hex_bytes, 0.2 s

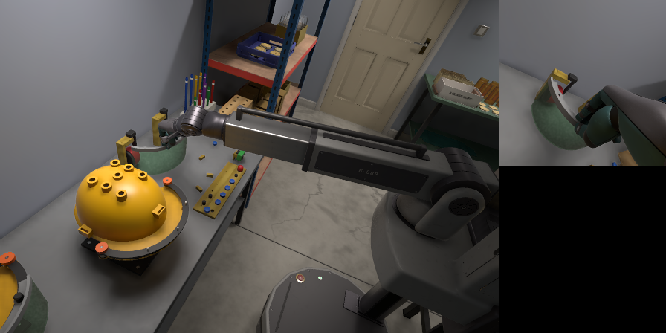R -180 622 778, -8 99 14, -68 -16 72, 0, tips 15 41 121, 23 55 121, 6 54 122, -8 29 71, -16 29 62. Base. Camera 782, 12 65 75, 98 -18 0

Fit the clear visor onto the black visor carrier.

8068087B47FE8097ECFFF800800800800800800800800800800800800800800800800800800
